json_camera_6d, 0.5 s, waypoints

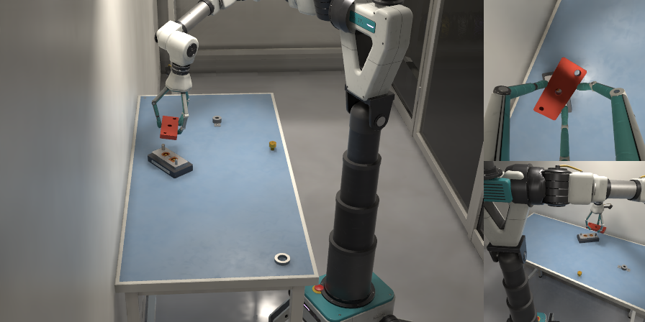R -228 -116 2378, -15 85 51, 99 11 11, 63, tips 0 -45 199, 29 18 199, -29 18 199. Base. Camera 2113, 1 -85 -52
{"arm": {"position": [-0.228, -0.116, 2.378], "rotation": [-0.036, -0.523, 0.852, 0.988, 0.111, 0.109], "gripper": 0.063, "thumb": [0.000, -0.045, 0.199], "index": [0.029, 0.018, 0.199], "middle": [-0.029, 0.018, 0.199]}, "base": [0.000, 0.000, 0.000]}

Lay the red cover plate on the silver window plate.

{"arm": {"position": [-0.231, -0.084, 2.363], "rotation": [-0.446, -0.488, 0.750, 0.892, -0.178, 0.415], "gripper": 0.047, "thumb": [0.000, -0.023, 0.196], "index": [0.022, 0.002, 0.196], "middle": [-0.025, 0.002, 0.197]}, "base": [0.000, 0.000, 0.000]}
